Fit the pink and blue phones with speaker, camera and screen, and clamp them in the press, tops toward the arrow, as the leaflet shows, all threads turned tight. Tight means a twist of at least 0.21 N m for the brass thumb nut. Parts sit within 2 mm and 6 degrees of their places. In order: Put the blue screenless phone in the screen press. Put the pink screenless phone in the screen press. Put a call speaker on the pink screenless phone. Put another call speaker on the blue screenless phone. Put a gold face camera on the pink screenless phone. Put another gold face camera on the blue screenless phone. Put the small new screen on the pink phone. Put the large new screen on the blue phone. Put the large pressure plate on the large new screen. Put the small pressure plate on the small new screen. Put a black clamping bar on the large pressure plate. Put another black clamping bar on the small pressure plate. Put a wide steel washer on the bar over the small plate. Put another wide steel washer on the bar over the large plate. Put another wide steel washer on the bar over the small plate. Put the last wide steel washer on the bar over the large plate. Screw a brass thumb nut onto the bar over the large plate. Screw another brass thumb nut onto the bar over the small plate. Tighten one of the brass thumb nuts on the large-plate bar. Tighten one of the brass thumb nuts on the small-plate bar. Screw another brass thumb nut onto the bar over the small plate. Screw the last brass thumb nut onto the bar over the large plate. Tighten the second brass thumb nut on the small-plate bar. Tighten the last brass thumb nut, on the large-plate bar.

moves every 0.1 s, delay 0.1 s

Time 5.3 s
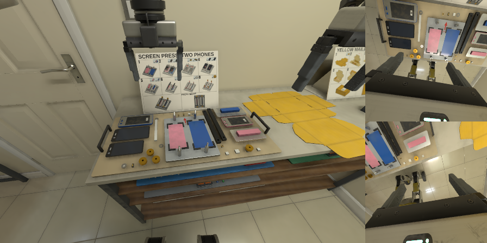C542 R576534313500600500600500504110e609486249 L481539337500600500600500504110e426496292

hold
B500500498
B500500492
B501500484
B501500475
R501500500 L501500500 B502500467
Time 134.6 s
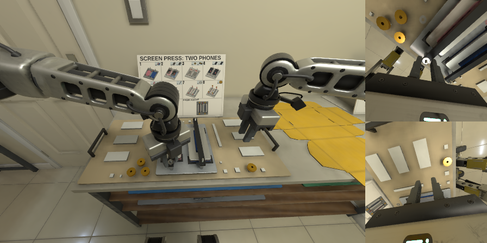C542 R550581320500600500504500400026e612524282 L489590301500600500584500554023e419518299

R476500498 L494479501
R462500498 L477477506
R451501498 L458481511
R443502497e459492532 L447484514e452496472
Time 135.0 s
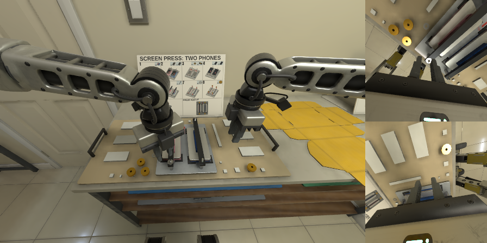C542 R539581319500600500504500400026e606523288 L483582303500600500584500554023e414515296

R440501497 L443487514e451499467
R440501496 L441488514e455504465
R440502496 L442488514e461506465
R440501497 L445489514e468506467
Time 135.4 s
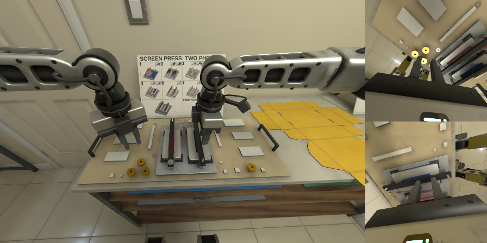C542 R513582317500600499504499400026e586521301 L458576308501600500584499554023e394515282

R440501497 L450490513
R440501497 L458492511
R442503497 L467493509
R448509497 L476495506
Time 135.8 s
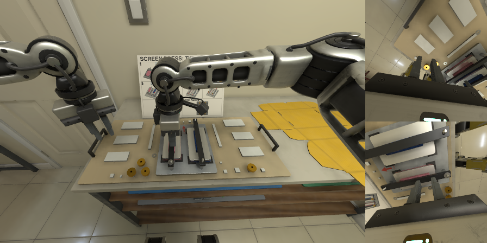C542 R488583316500600499504499400026e562521307 L439572313501600500584500554023e382519270

R458517498 L484497504
R474525499 L492498502
R489528500
R497524501
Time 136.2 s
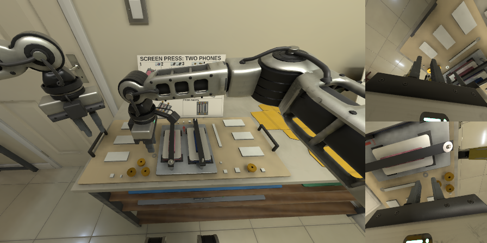C542 R472591315500600499504499400026e544525308 L433571315500600500584500554023e380520266

R500516501
R500508500
hold
hold
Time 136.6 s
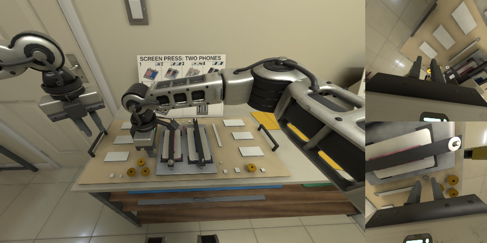C542 R472597315500600499504499400026e543529308 L433571315500600500584500554023e380520266

hold
R501500500
hold
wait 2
R500508501
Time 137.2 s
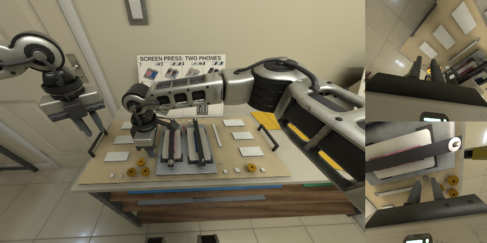C542 R472597315500600500504500400026e543529308 L433571315500600500584500554023e380520266

R501516501
R501517500
R500513499
R500507500
